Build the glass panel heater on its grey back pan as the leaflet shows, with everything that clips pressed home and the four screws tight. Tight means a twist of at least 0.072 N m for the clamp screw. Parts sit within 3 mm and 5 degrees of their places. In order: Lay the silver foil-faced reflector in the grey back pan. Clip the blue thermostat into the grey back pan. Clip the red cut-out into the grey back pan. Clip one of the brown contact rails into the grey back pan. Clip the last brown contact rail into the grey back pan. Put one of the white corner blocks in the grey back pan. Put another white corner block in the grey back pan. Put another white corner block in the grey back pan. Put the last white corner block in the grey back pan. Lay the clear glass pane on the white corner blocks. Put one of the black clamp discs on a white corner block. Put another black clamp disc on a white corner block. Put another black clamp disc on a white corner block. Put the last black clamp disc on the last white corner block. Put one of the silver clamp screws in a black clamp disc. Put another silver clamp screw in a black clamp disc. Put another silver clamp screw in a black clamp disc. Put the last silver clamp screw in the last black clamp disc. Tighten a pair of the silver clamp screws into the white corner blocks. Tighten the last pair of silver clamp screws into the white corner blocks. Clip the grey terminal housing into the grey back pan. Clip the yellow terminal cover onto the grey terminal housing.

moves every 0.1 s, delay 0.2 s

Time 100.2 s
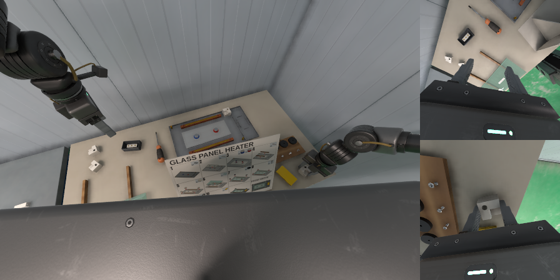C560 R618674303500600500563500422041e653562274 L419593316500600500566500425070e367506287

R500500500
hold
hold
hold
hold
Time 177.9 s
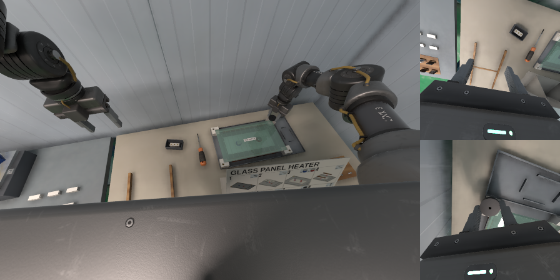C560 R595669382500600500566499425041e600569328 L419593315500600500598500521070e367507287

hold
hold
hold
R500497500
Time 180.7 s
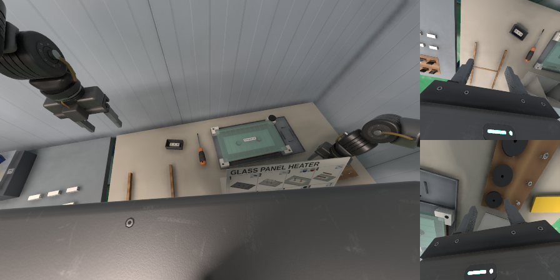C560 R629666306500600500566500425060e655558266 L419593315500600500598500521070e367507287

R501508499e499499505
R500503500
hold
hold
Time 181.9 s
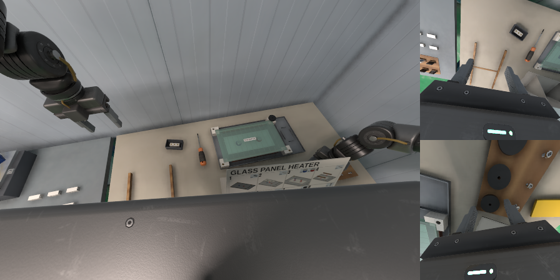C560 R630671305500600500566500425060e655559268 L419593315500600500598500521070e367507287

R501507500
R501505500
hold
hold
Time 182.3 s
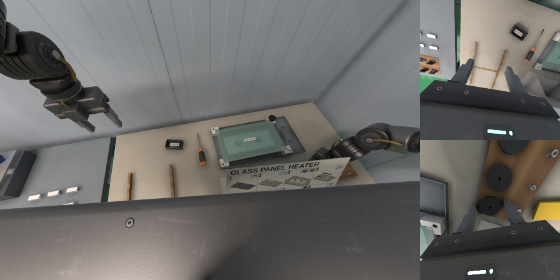C560 R630674306500600500566500425060e654560269 L419593315500600500598500521070e367507287

hold
R499500500500500500460
R500500500500500500460
R500500500500500500460
R500500500500500500460
R500500500500500500460
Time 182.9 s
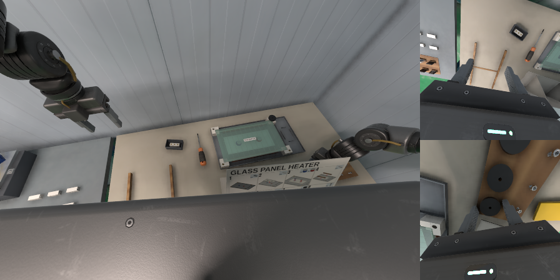C560 R630674306500600500566500425042e654560269 L419593315500600500598500521070e367507287

R500500500500500500490
R500500500500500500490
R500500500500500500490
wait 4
R500497499
R500494500
R499486501
R498479503
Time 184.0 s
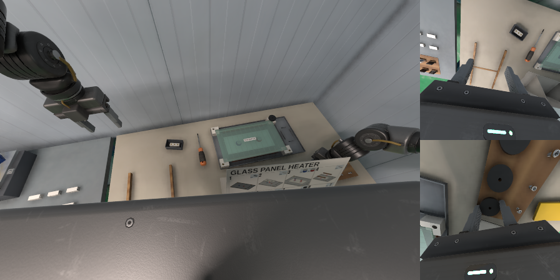C560 R630673305500600500566500425041e654560269 L419593315500600500598500521070e367507287

R495474506
R490475511
R482481519
R474488525
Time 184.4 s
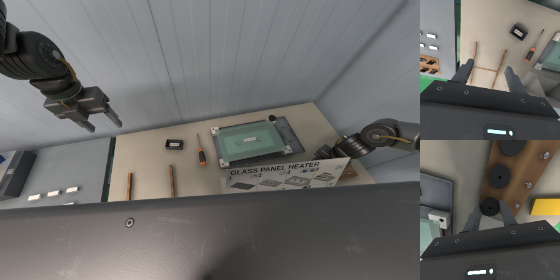C560 R629665307500600500566500425041e655557267 L419593315500600500598500521070e367507287

R463495529
R455498529
R448500527e475504551
R444500526
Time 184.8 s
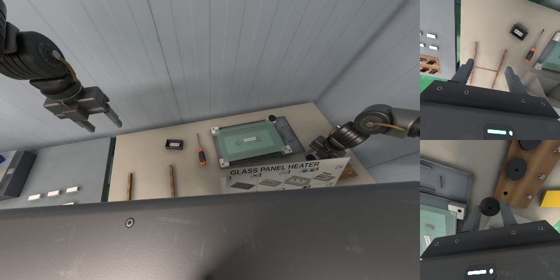C560 R618661317500600500566500425041e650559280 L419593315500600500598500521070e367507287

R443499525
R442500524
R443500522
R442500522
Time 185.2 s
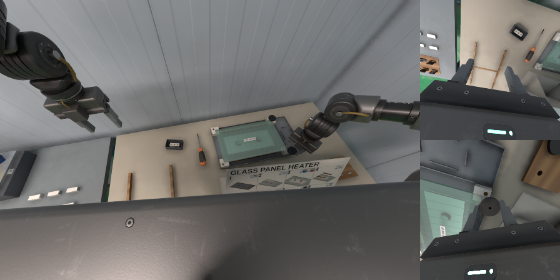C560 R597661327500600500566500425041e639561300 L419593315500600500598500521070e367507287

R442500523e454504543
R441500523e450504541
R442499523e448504537
R441499522e449504532
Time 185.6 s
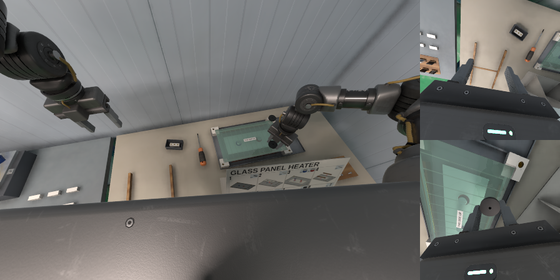C560 R575661336500600500566500425041e621563317 L419593315500600500598500521070e367507287

R442500523e446504529
R443500523
R442500523
R442499522
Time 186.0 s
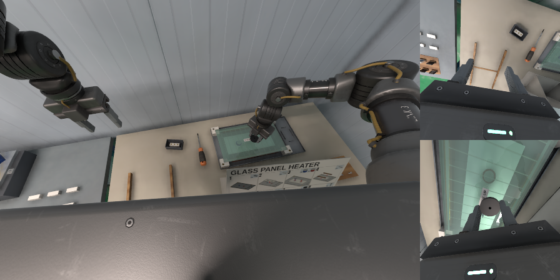C560 R553661345500600500566500425041e601565328 L419593315500600500598500521070e367507287

R441499522
R443500522
R444500522
R448500521
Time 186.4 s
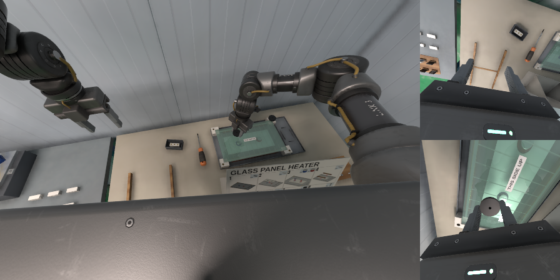C560 R531661354500600499566499425041e579566335 L419594315500600500598500521070e367507287

R454501518
R463504514
R474507510
R483509507
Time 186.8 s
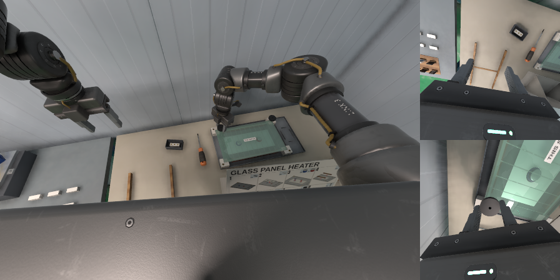C560 R512662362500600499566499425041e559568336 L419594315500600500598500521070e367507287

R492508504
R497506501
hold
hold
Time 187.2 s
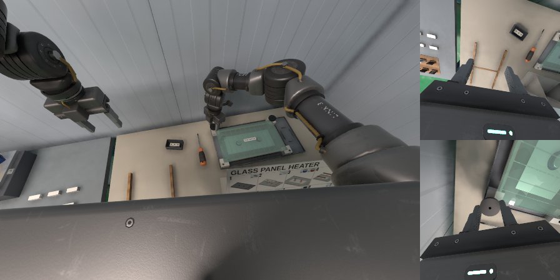C560 R506665364500600500566500425041e552570335 L419594315500600500598500521070e367507287

hold
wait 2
R500503500
R500505501
R500507500
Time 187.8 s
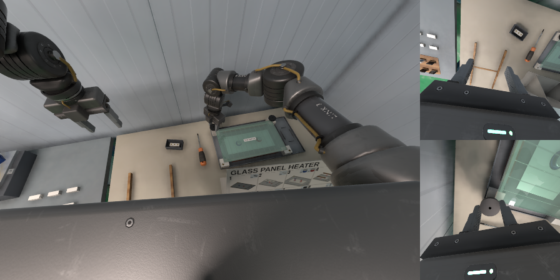C560 R506665364500600500566500425041e552570335 L419594315500600500598500521070e367507287

R500506500
R500506500
R500504500
hold
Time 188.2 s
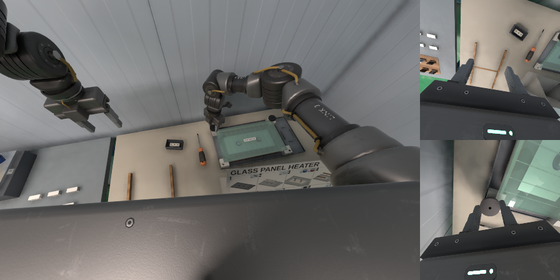C560 R506668364500600500566500425041e551572334 L419594315500600500598500521070e367507287

hold
hold
R500501500
R500500500
hold
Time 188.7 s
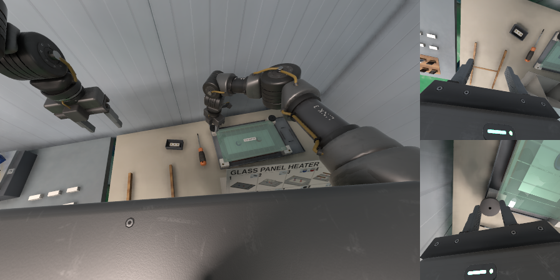C560 R506668364500600500566500425041e551572334 L419594315500600500598500521070e367507287

hold
hold
R500501500
R500502500
hold
R500503500
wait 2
R500502501
hold
R499501501
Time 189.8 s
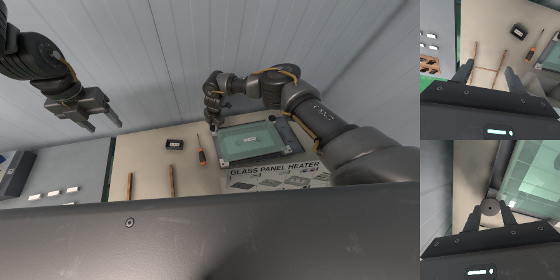C560 R506668365500600500566500425041e551572334 L419594315500600500598500521070e367507288

hold
R499501500
R500501499
hold
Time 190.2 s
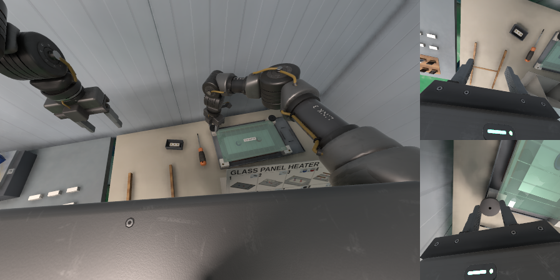C560 R506668364500600500566500425041e551572334 L419593315500600500598500521070e367507287

R501501499
hold
R502501500
hold
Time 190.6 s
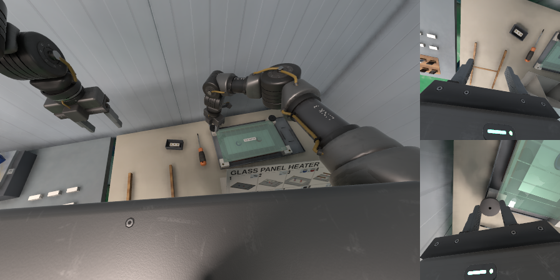C560 R506668364500600500566500425041e552572334 L419594315500600500598500521070e367507287

R501501501
R500501501
R499501501
R499502500
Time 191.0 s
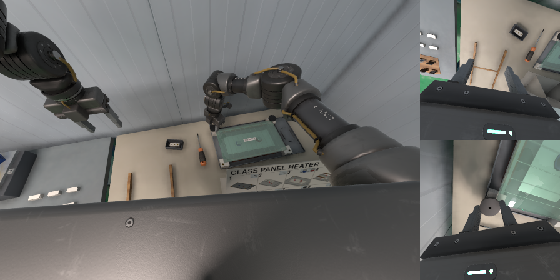C560 R506668365500600500566500425041e551572334 L419593315500600500598500521070e367507288

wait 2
R500502501
R499501501
hold
R498501500
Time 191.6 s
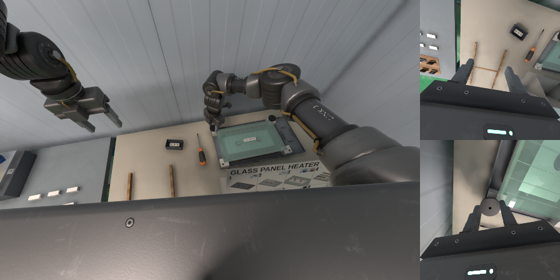C560 R506668365500600500566500425041e551572334 L419593315500600500598500521070e367507288

R498501499
R499501498
R500501498
R501501498
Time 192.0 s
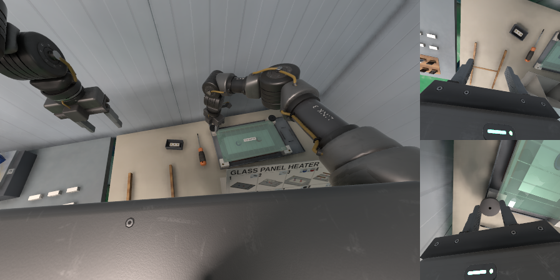C560 R506668364500600500566500425041e551572334 L419593315500600500598500521070e367507287

R502501499
R502501500
R502500502
R501500503
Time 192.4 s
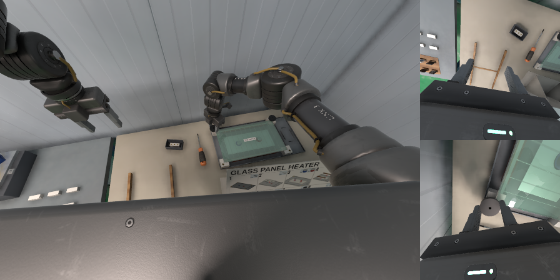C560 R506668364500600500566500425041e552572334 L419594315500600500598500521070e367507287

R500500503500500500500
R499500502
R499501501
R499501500
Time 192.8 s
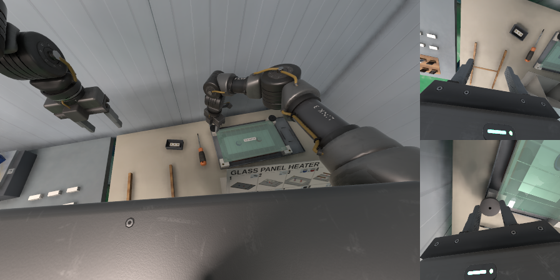C560 R506668365500600499566499425041e551572334 L419593315500600500598500521070e367507288

hold
hold
hold
R500501500
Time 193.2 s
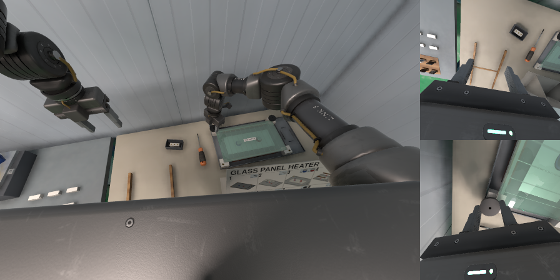C560 R506669364500600500566500425041e551572334 L419594315500600500598500521070e367507287

R500502500500500500513
hold
hold
hold
hold
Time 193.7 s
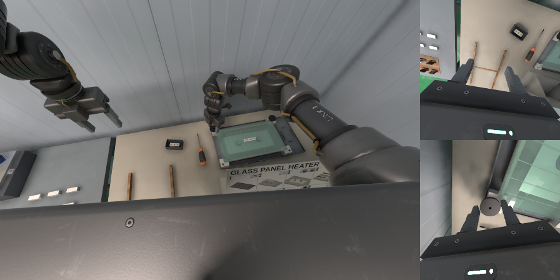C560 R506669364500600500566500425054e551573334 L419594315500600500598500521070e367507287

R500497500e500494501
R500493500500500500506
R500487500
R501484500
R501485500
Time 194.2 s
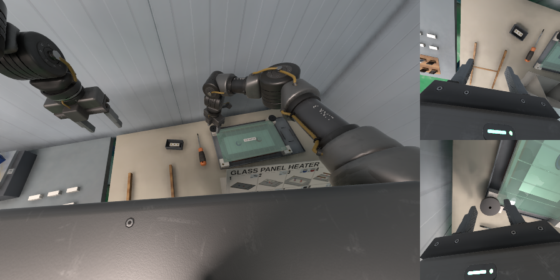C560 R506667364500600500566500425060e551570334 L419593315500600500598500521070e367507287

R500489500
hold
hold
R500500500
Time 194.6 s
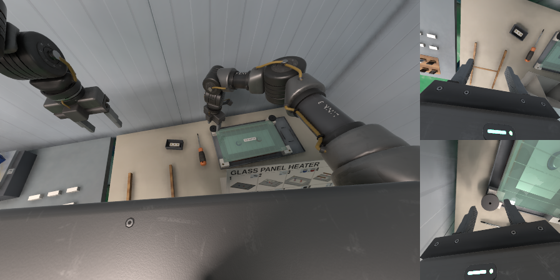C560 R506662364500600500566500425060e552567335 L419593315500600500598500521070e367507287

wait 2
R501497500 L501498500
R500491500e501491500 L500491500e500491500
R500482500e501482500 L500482500e500482500
R500475499e500475500 L500475500e500476499
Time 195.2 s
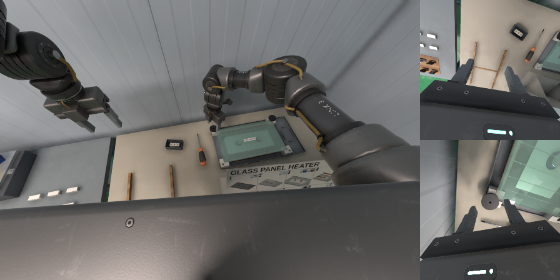C560 R506662364500600500566500425060e553566335 L419593315500600500598500521070e367506287

R501474499e501475500 L501474499e500476499
R501476499e501477500 L500476499e500477499
R500484500e499483499 L500484500e500482502
hold
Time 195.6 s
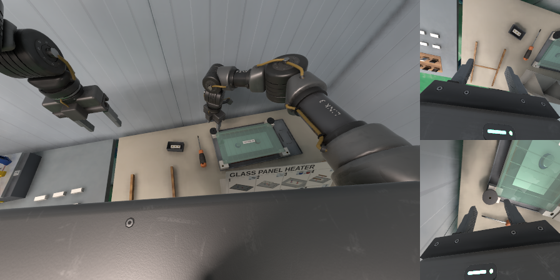C560 R506661364500600500566500425060e553565336 L419592315500600500598500521070e367505287

hold
hold
hold
hold
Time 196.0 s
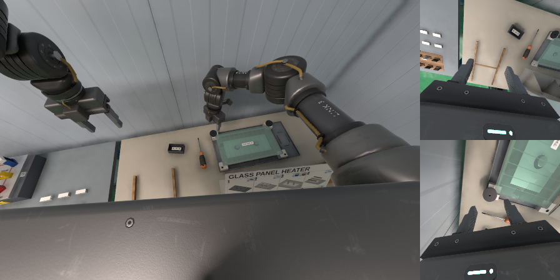C560 R506663364500600500566500425060e552567335 L419594315500600500598500521070e367507287

R503500499
R507500498
R515501495
R524502492
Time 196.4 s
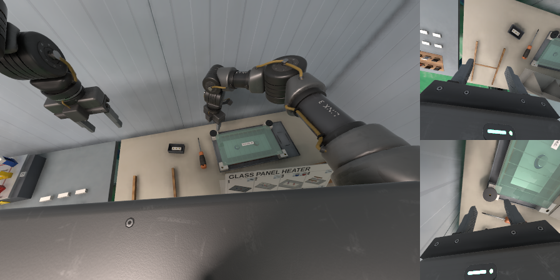C560 R506662364500600500566500425060e554567335 L419593315500600500598500521070e367507287

R536503488
R545503485
R554503482
R558504481
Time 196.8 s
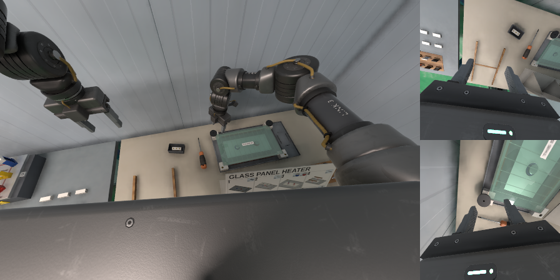C560 R517663361500600500566500425060e568568336 L419594315500600500598500521070e367507287

R560504480
R560504480e558497487
R560504480e558495483
R560504480e555496480
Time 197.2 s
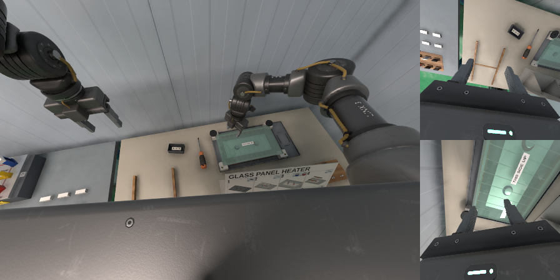C560 R538665353500600500566500425060e591568332 L419593315500600500598500521070e367507287

R559505480e555496476
R560505479
R560504480
R560504480
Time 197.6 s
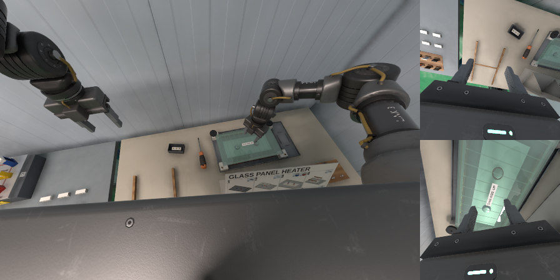C560 R561667345500600500566500425060e612566323 L419594315500600500598500521070e367507287

R560505480
R560504480
R560504480
R560504480e537494460
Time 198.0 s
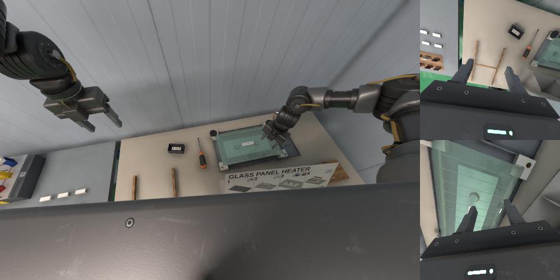C560 R584668337500600500566500425060e630565309 L419593315500600500598500521070e367507287

R560505479e534491460
R559504480
R560504480
R560504481
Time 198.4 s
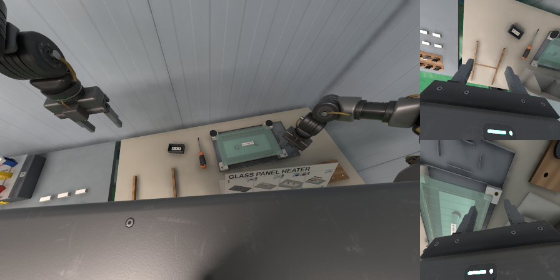C560 R606670329500600500566500425060e643563294 L419593315500600500598500521070e367507287

R560504480
R559504480
R558504480
R556505481
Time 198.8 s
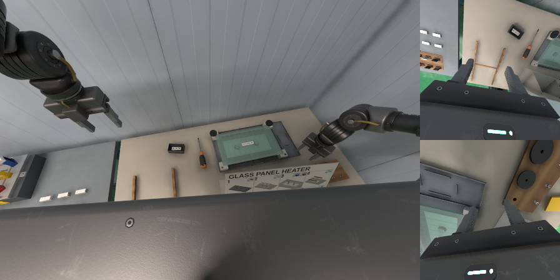C560 R629671321500600499566500425060e651561279 L419593315500600500598500521070e367507287

R550507483
R543509486
R533513489
R523516493
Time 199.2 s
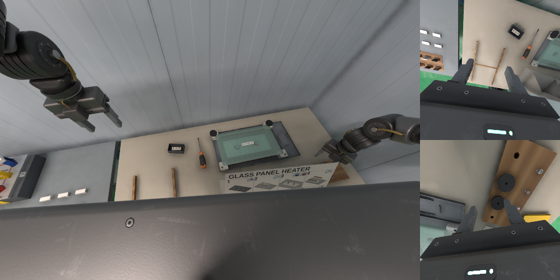C560 R650674314499600500566500425060e654561271 L419593315500600500598500521070e367507287

R513518496
R507517498e496506509
R503513499
R501508500
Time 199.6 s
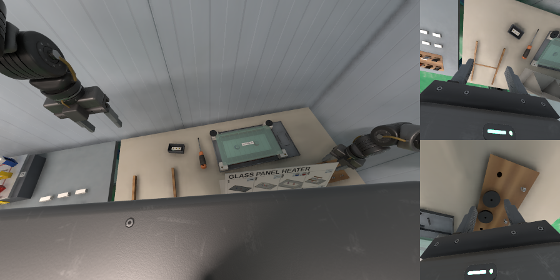C560 R658680311500600499566500425060e653563272 L419593315500600500598500521070e367506287

hold
hold
hold
hold
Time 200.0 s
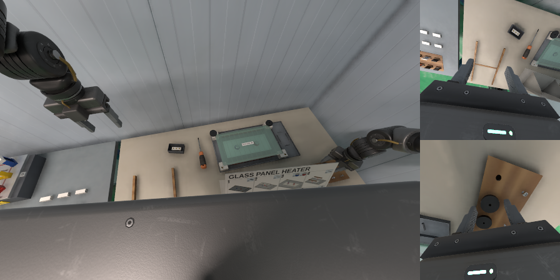C560 R658683311500600499566500425060e652564273 L419593315500600500598500521070e367507287

hold
R500504500501499500500
R499507500
R499509499
R500508500
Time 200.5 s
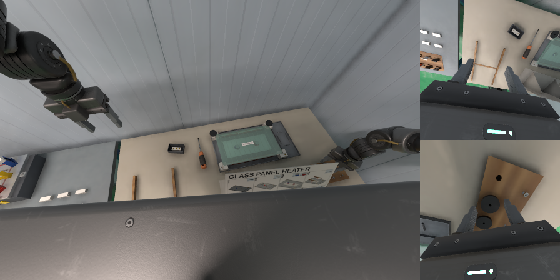C560 R658684311500600500566500425060e652565273 L419593315500600500598500521070e367507287

hold
R500502499
hold
R500500499500500500460
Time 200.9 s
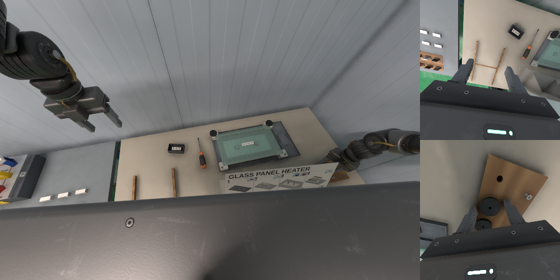C560 R658686311500600500566500425060e652566274 L419593315500600500598500521070e367507287

R500500500500500500460
R500500500500500500460
R500500500500500500460
R500500500500500500460
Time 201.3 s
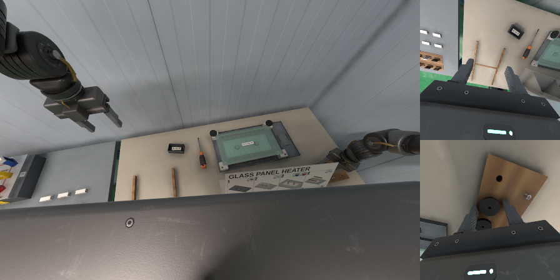C560 R658686311500600500566500425042e652566275 L419593315500600500598500521070e367507287

R500500500500500500490
R500500500500500500490
R500500500500500500490
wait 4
R500497500
R499493500
R499486500
R497480501
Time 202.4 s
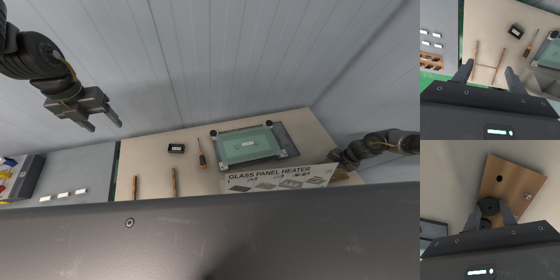C560 R658685311500600500566500425041e652565274 L419593315500600500598500521070e367507287

R492475503
R484475505
R472481508
R461487513
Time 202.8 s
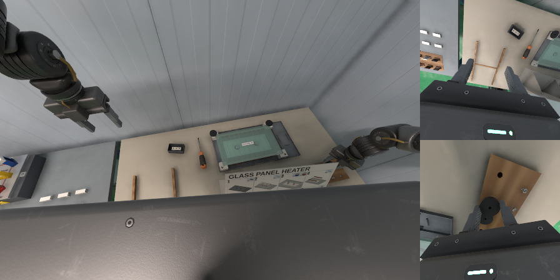C560 R656677312500600501566500425041e654561270 L419593315500600500598500521070e367507287

R451494516
R445498518e490503526
R442500518e486505533
R442500518e484506534
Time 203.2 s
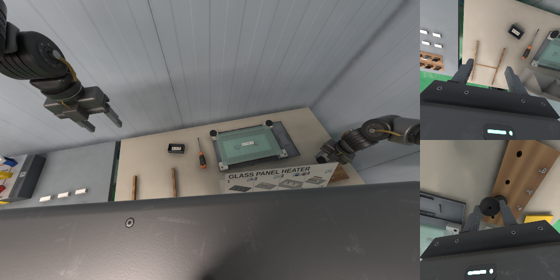C560 R639674318500600501566500425041e652561275 L419593315500600500598500521070e367507287

R443500518e482506535
R446500516
R454502514
R462504512
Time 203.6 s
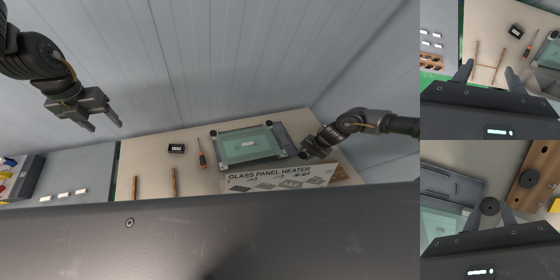C560 R618674325500600500566500425041e646563288 L419593315500600500598500521070e367507287

R473507508
R483509505
R492508502
R497506501
